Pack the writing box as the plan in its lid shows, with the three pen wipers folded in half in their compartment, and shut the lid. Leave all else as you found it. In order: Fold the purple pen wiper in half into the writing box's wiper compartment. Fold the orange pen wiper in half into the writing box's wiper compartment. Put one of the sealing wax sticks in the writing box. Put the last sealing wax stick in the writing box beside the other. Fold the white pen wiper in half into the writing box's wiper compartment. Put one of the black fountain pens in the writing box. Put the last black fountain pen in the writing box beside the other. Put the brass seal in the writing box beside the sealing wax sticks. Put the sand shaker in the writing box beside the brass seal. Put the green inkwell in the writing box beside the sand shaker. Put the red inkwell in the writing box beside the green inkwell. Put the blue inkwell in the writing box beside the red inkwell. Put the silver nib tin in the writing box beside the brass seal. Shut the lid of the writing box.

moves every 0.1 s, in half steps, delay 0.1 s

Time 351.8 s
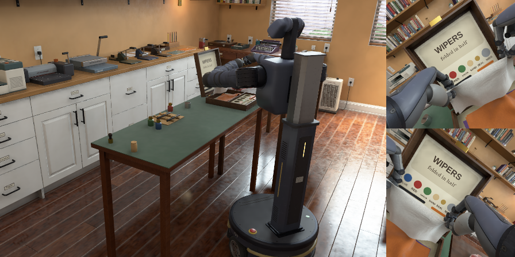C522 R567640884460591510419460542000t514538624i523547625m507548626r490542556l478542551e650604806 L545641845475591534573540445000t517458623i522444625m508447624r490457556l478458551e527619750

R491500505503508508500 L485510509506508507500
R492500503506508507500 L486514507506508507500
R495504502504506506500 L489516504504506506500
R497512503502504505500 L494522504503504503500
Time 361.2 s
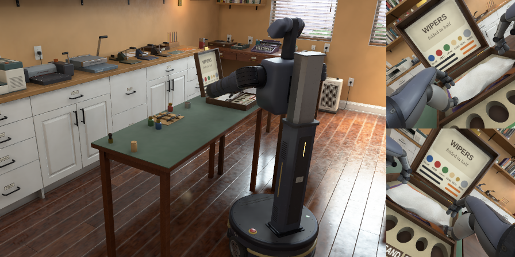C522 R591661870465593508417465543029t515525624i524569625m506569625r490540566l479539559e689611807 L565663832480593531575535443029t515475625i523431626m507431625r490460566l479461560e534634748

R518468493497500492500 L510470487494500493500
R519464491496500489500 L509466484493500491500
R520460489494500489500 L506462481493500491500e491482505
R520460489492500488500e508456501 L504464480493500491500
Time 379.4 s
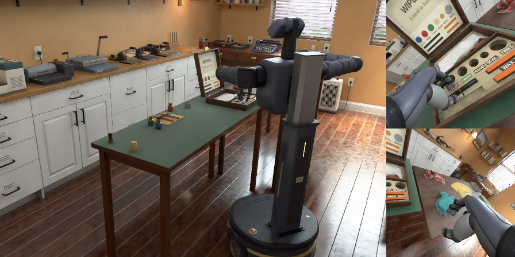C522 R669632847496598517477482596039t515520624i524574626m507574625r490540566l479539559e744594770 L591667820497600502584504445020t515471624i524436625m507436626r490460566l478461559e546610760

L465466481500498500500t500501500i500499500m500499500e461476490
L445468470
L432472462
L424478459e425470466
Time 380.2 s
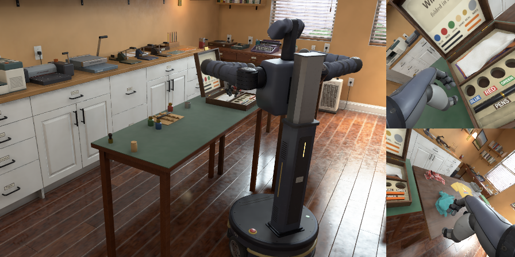C522 R669632847496598517477482596039t515520624i524574626m507574625r490540566l479539559e744594770 L566657806497600502585503447022t515472624i524435625m507435626r490460566l478461559e519600747

L417502456e431494438
L414498457e433492432
L412500456e438494427
L412500456500498500500e439496419
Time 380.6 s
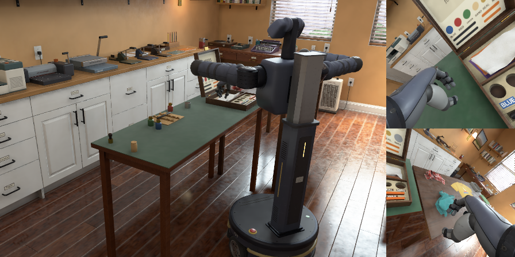C522 R669632847496598517477482596039t515520624i524574626m507574625r490540566l479539559e744594770 L548657797497600502585503447022t515472624i524435625m507435626r490460566l478461559e505599732

L409500454e445498415
R500500500 L409500454e448496408
L409500454e455496407
L407500453e463496404
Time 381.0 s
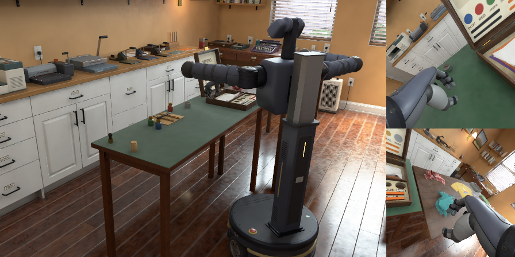C522 R669632847496598517477482596039t515520624i524574626m507574625r490540566l479539559e744594770 L529657787498600502585503447022t515472624i524435625m507435626r490460566l478461559e494599713

L407500453e468496401
L409500454
L411500455
L412500456
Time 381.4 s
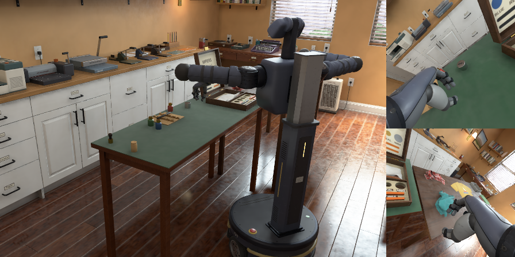C522 R669632847496598517477482596039t515520624i524574626m507574625r490540566l479539559e744594770 L509657777498600502585503447022t515472624i524435625m507435626r490460566l478461559e488598693

L414498457
L416500457500498500500
L418500458
L422500460
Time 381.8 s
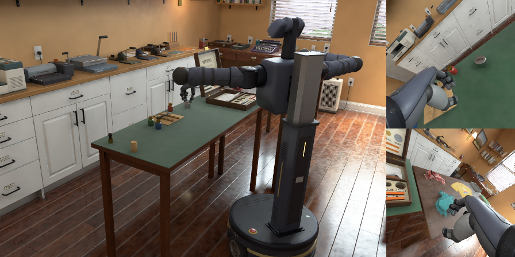C522 R669632847496598517477482596039t515520624i524574626m507574625r490540566l479539559e744594770 L491657768498600502585503448022t515472624i524435625m507435626r490460566l478461559e488599676

L423502461
L422508460
L422514460
L423520461
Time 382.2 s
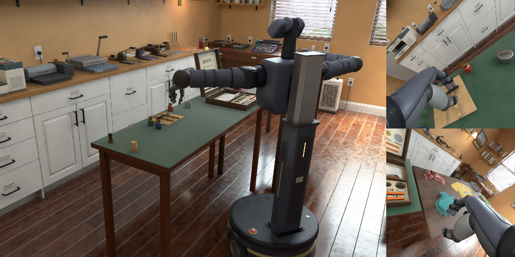C522 R669632847496598517477482596039t515520624i524574626m507574625r490540566l479539559e744594770 L474659759498600502585503448022t515472624i524435625m507435626r490460566l478461559e490600664

L432526466
L446530473
L464532482
L479538489
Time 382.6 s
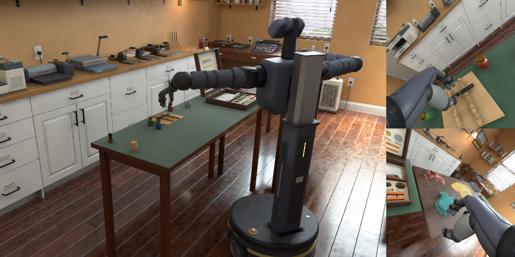C522 R669632847496598517477482596039t515520624i524574626m507574625r490540566l479539559e744594770 L461664753498600502585503448022t515472624i524435625m507435626r490460566l478461559e491600660

L489538495
L496536498
L500530500
L502524501
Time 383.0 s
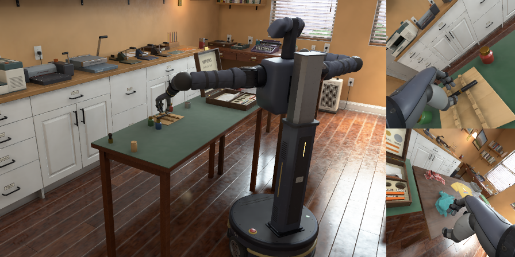C522 R669632847496598517477482596039t515520624i524574626m507574625r490540566l479539559e744594770 L459672752498600502585503448022t515472624i524435625m507435626r490460566l478461559e491601661

L502516501
L500510500
hold
hold
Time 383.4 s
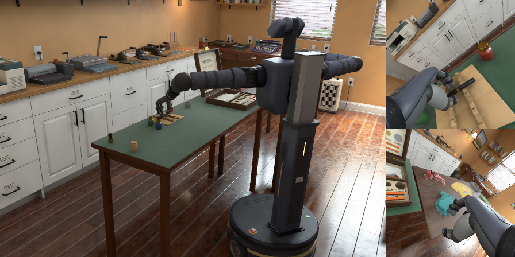C522 R669632847496598517477482596039t515520624i524574626m507574625r490540566l479539559e744594770 L459675752498600502585503448022t515472624i524435625m507435626r490460566l478461559e490602662

hold
Lt500495500i500505500m500506500
hold
Lt500495500i500505500m500506500
Lt500495500i500505500m500506500
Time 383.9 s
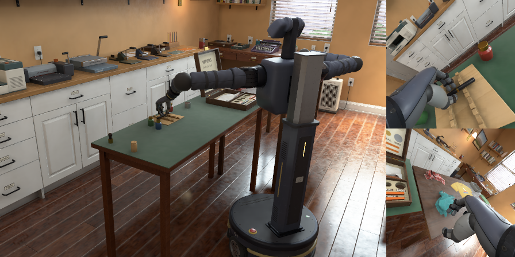C522 R669632847496598517477482596039t515520624i524574626m507574625r490540566l479539559e744594770 L459675752498600502585503448012t515467624i524440625m507441626r490460566l478461559e490602662

Lt500495500i500505500m500506500
Lt500500499i500506500m500501499
Lt500496498i499502499m499503498
Lt501490497i499503498m499505497r500500499l500500499
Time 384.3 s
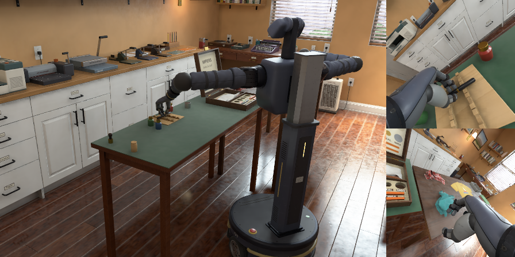C522 R669632847496598517477482596039t515520624i524574626m507574625r490540566l479539559e744594770 L459675752497600502585503448008t515467624i524444626m507443626r490460566l478461559e490602662

Lt501485496i498504498m499507498r500500497l501500497
Lt501485495i499505498m500507497
Lt501486496i499506498r500500497l501499497
Lr500500497
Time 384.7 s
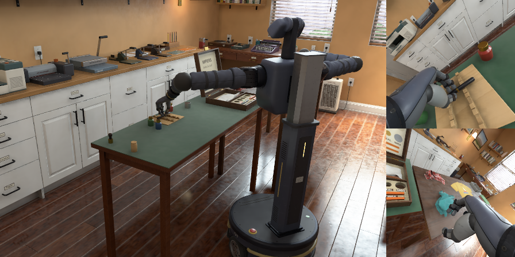C522 R669632847496598517477482596039t515520624i524574626m507574625r490540566l479539559e744594770 L459675752497600502585503448006t515464624i524443625m507444626r490460563l479460556e490602662

Ll500500498
Lr500500497l500500498
hold
Lr500499497l500499498
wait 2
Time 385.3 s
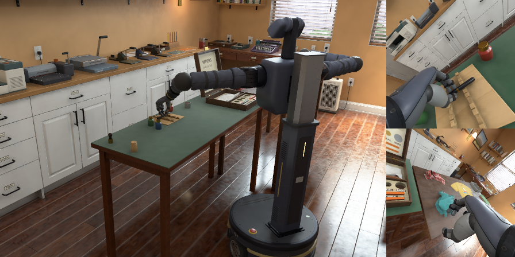C522 R669632847496598517477482596039t515520624i524574626m507574625r490540566l479539559e744594770 L459675752497600502585503448006t515465624i524443625m507444626r490459557l478459552e490602662

Lr500499499l500499499
L499502502
hold
Lr499499499l500500499
L500502500
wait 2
L500496500
L500492500
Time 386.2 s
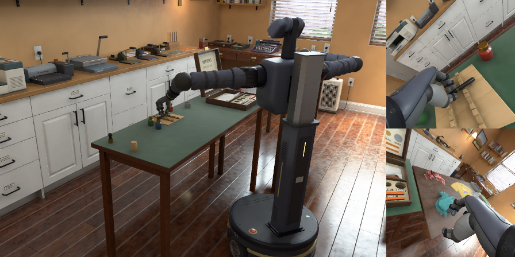C522 R669632847496598517477482596039t515520624i524574626m507574625r490540566l479539559e744594770 L459675752498600502585503448006t515465624i524443625m507444626r490458556l478458551e490602662

L500488500
L500488500501500503500
L500490500
L500496500500500500500
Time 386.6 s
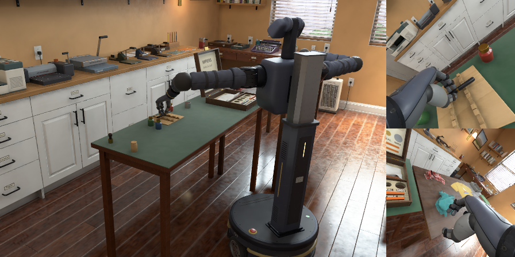C522 R669632847496598517477482596039t515520624i524574626m507574625r490540566l479539559e744594770 L459673752496600502585504448006t515465624i524443625m507444626r490458556l478458551e491602661

hold
hold
L502494501
L504488502
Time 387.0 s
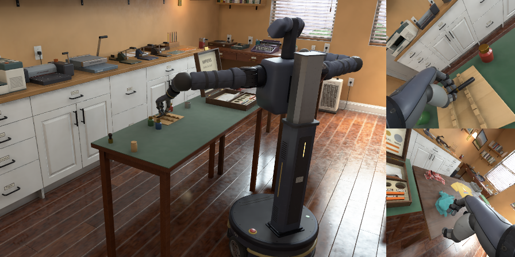C522 R669632847496598517477482596039t515520624i524574626m507574625r490540566l479539559e744594770 L459673752497600502585504448006t515465624i524443625m507444626r490458556l478458551e491601661

L506480502
L508472506498500499500
L514468508
L519468511499502497500
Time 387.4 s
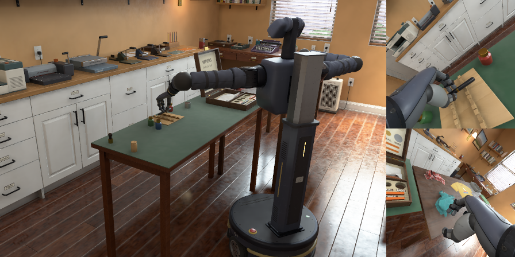C522 R669632847496598517477482596039t515520624i524574626m507574625r490540566l479539559e744594770 L461667753497600501585503448006t515465624i524443625m507444626r490458556l478458551e491601661

L525476513499500497500
L530482515497500497500
L540486519497500497500
Re498500499 L547486522499500497500e495492522
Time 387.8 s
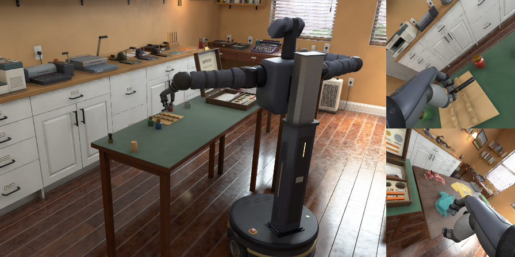C522 R669632847496598517477482596039t515520624i524574626m507574625r490540566l479539559e744594770 L468663756499600500585500448006t515465624i524443625m507444626r490458556l478458551e490601663

L554488526499500497500e493492527
L559488530497500497500e492494534
L567492531498500495500e492498540
L573490533498500495500e494496545
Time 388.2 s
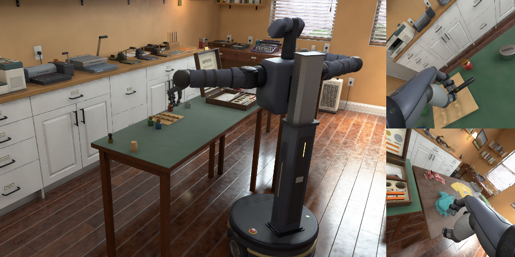C522 R669632847496598517477482596039t515520624i524574626m507574625r490540566l479539559e744594770 L480661762502600499585498448006t515465624i524443625m507444626r490458556l478458551e489599670

L575490534497500497500e496496550
L576492535497500497500e497492558
L578494536497500497500
L580494537497500497500
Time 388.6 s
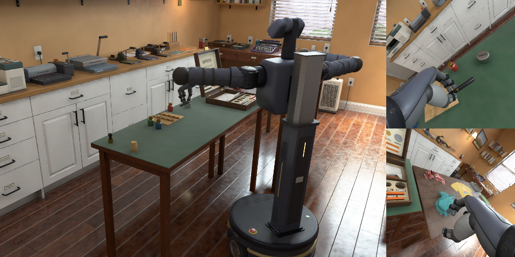C522 R669632847496598517477482596039t515520624i524574626m507574625r490540566l479539559e744594770 L497659770504600497585495448006t515465624i524443625m507444626r490458556l478458551e488598682

L580496537498500495500
L578496536498500495500
L576496535498500495500e509492569
L575498534497502497500e516490574
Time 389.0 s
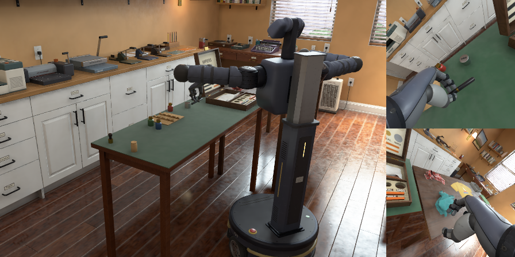C522 R669632847496598517477482596039t515520624i524574626m507574625r490540566l479539559e744594770 L514658777508600496585491448006t515465624i524443625m507444626r490458556l478458551e489598697

L571498533497500497500
L570498530497500497500
L570498530498500495500
L571502528498500495500
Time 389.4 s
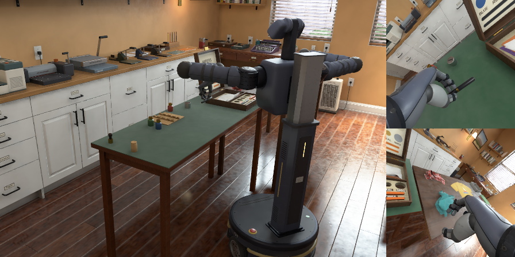C522 R669632847496598517477482596039t515520624i524574626m507574625r490540566l479539559e744595770 L529658784510599494585488448006t515465624i524443625m507444626r490458556l478458551e493597712

L571502526498500495500
L571500528498500495500e533500564
L572500529496500494500e536498563
L573502527496500494500e540496563
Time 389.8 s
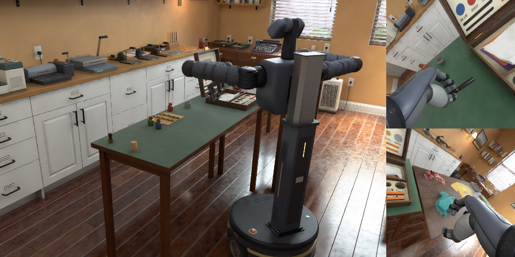C522 R669632847496598517477482596039t515520624i524574626m507574625r490540566l479539559e744594770 L544658790514599492584484449006t515465624i524443625m507444626r490458556l478458551e500597726

L571504526498502495500e542506559
L569500527498502495500m499506498r500499500e541506552
L569502527498500495500e546508555
L569502527498500495500e548504551
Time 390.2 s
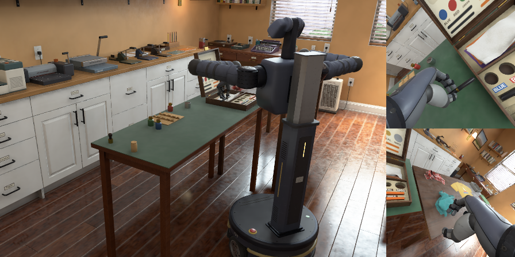C522 R669632847496598517477483596039t515520624i524574626m507574625r490540566l479539559e744594770 L559659796517598489583480449006t515464624i524443625m507443626r490457556l478458551e509599738

L566502528498500495500
L562502529498500495500
L559502530498500495500
L557502529498500495500
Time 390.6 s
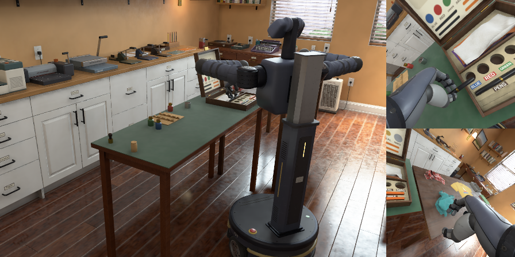C522 R669632847496598517477482596039t515520624i524574626m507574625r490540566l479539559e744594770 L573659802521597487582476449006t515464624i524443625m506443626r490457556l478458551e519600747

L555504530
L550506530499500497500
L547508531497500497500e546500529
L546510531498500495500
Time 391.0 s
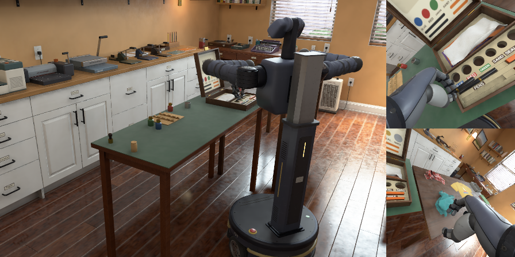C522 R669632847496598517477482596039t515520624i524574626m507574625r490540566l479539559e744594770 L584660808523596485582472450006t515464624i524443625m506443626r490457556l478458551e529601754

L543512532
L541514531499500497500
L536514528499500497500
L529512523
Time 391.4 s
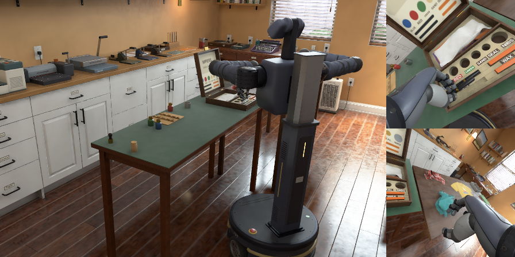C522 R669632847496598517477482596039t515520624i524574626m507574625r490540566l479539559e744595770 L593663815525595484581470450006t515464624i524443625m506443626r490457556l478458551e539603759

L521508518501500498500t500487496
L513504510
hold
hold
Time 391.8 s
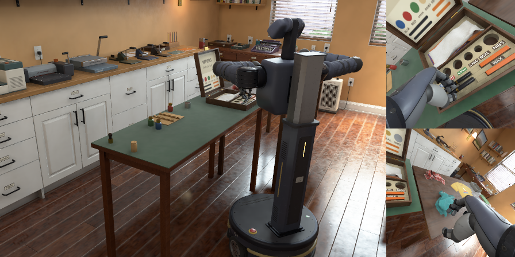C522 R669632847496598517477482596039t515520624i524574626m507574625r490540566l479539559e744595770 L596664817526595484581469450006t515464625i524443625m506443626r490457556l478458551e543604760

L500500500
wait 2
L498502499498500499500
L498504499
L501510498496500498500
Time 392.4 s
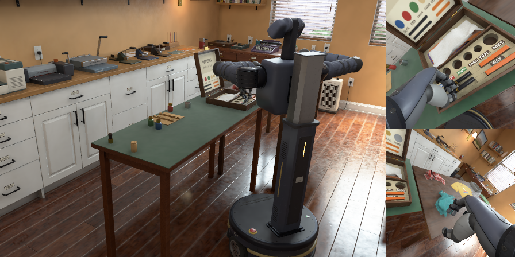C522 R669632847496598517477482596039t515520624i524574626m507574625r490540566l479539559e744595770 L596665817527595483581469450006t515464625i524443625m506443626r490457556l478458551e543605760

L501514498494502498500
L501516498
L500516500498500499500
L500514500
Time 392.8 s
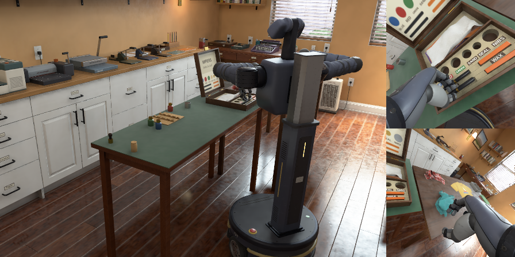C522 R669632847496598517477482596039t515520624i524574626m507574625r490540566l479539559e744595770 L597668817528594481580466450006t515464625i524443625m506443626r490457556l478458551e543607760

L498510499
L498506499
L500504500
L500502500
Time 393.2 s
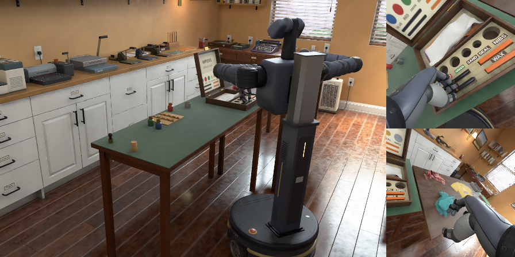C522 R669632847496598517477482596039t515520624i524574626m507574625r490540566l479539559e744595770 L596670817528594481580466451006t515464625i524443625m506443626r490457556l478458551e544608760

hold
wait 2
L500500500500502500500
L500500500500504500500
hold
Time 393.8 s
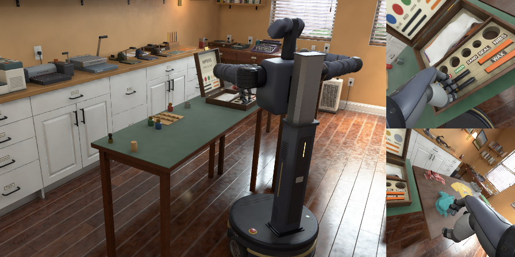C522 R669632847496598517477482596039t515520624i524574626m507574625r490540566l479539559e744595770 L597670817527594480580467450006t515464625i524443625m506443626r490457556l478458551e544608760

Lm499507497
hold
hold
hold
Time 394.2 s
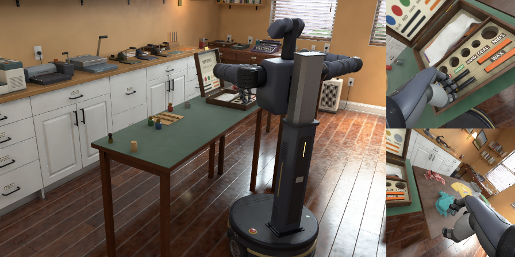C522 R669632847496598517477482596039t515520624i524574626m507574625r490540566l479539559e744595770 L597670817527594480579467449006t515464625i524443625m506444626r490457556l478458551e543608760

Lt500491498i499504499m500505498
Lt500498500i500501500m500501500
Lt500501500i500499500m500499500
Lt500502500i500497500m500497500
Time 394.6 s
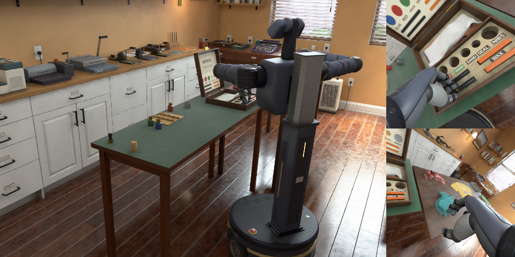C522 R669632847496598517477482596039t515520624i524574626m507574625r490540566l479539559e744595770 L597670817527594480579467449008t515466625i524442626m506443627r490457556l478458551e543608760

Lt500503500i500496500m500496500
Lt500504500i500496500m500495500
Lt500503499m500495500
hold
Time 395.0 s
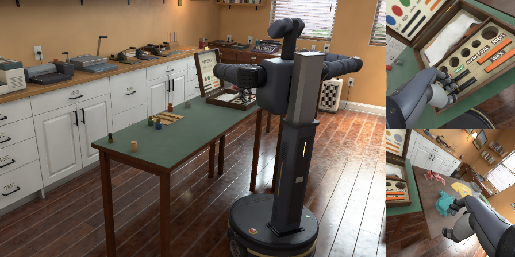C522 R669632847496598517477482596039t515520624i524574626m507574625r490540566l479539559e744595770 L596670817527594480579467449014t515468625i524438626m506440625r490457556l478458551e543608760

Lm500495501
Lt500502500
hold
Lm500495502
Lt500502501
Lt500503501m499495502
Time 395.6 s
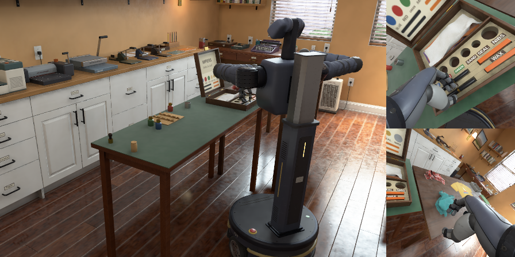C522 R669632847496598517477482596039t515520624i524574626m507574625r490540566l479539559e744595770 L597670817527594480579467449015t515469624i524438626m506439625r490457556l478458551e543608760

Lm499494502
hold
L499498497499500502500m500494502
L498490499501500503500t500501500m501492502r500501502l500501501
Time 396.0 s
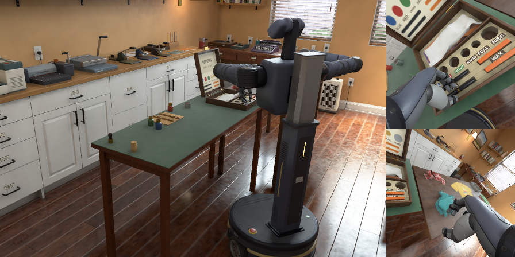C522 R669632847496598517477482596039t515520624i524574626m507574625r490540566l479539559e744595770 L597669817526594480580467449019t515471625i524438626m505437626r490457556l478458551e544607760

L496480500503500503500t500499500m501494501r500500504l501502505
L492472499504500506500i500499500r500501504l501501504
L487468494506500507500m501503499r501503504l500500504e490474498
L480466491508498508500i500498500m500504498r500503504l500501504e481472494
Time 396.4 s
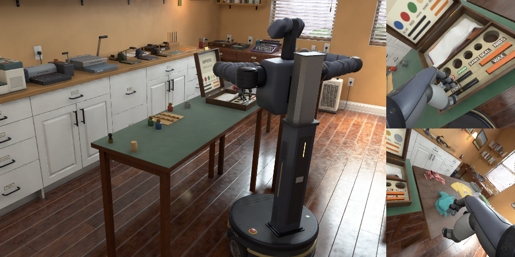C522 R669632847496598517477482596039t515520624i524574626m507574625r490540566l479539559e744594770 L595664817523596483581472448021t515470625i524437626m506432627r490459561l478460555e542604760

L464468482507498509500r500501505l501501504e468474488
L448472473507496509500t500501500m500501499e455478483
L437472464507496509500e440478472
L429476457505496509500i500499500l500500501e434478465
